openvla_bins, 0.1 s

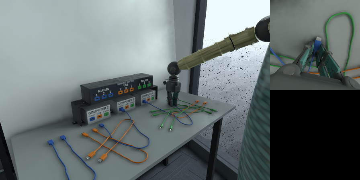R 248 86 1083, 2 95 31, 95 -11 29, 18. Camera 430, -2 -95 -30

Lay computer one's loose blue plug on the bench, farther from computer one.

128 126 128 128 128 128 0
